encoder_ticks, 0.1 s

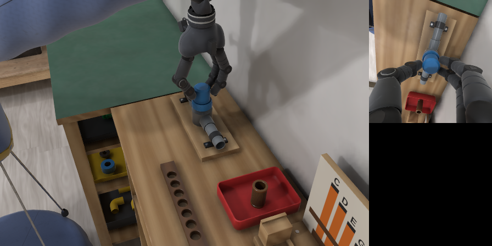R joints -44 130 46 127 -68 18 163, 604 -317 900, 0 0 -100, 100 -5 0, 36, tips 0 -30 176, 15 29 178, -15 27 178. Torso joints 534. Camera 152 -950 1466, 40 64 -66, 83 -56 -3
1544,3532,2573,3497,1273,2252,3903,36,0,-30,176,15,29,178,-15,27,178,534

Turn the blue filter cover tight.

1587,3538,2572,3494,1260,2296,3904,49,0,-39,176,15,38,178,-15,38,178,533
